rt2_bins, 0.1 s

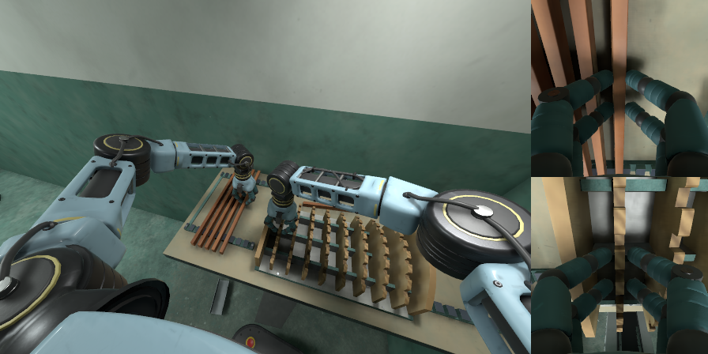R 427 114 92, 0 -2 -100, 14 -99 2, 14, tips 19 -15 131, 19 15 131, -19 15 131, -19 -15 131. L 519 301 33, 0 1 -100, 13 -99 -1, 9, tips 19 12 132, 19 -13 131, -19 -13 131, -19 13 131. Base. Camera 128 35 619, 65 29 -70, 41 -91 0

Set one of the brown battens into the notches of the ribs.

0 130 122 139 128 128 128 219 128 126 128 128 131 128 128 131 128 128 125 128 128 128 133 128 128 128 255 128 122 124 128 136 122 128 136 122 128 120 122 128 128 128
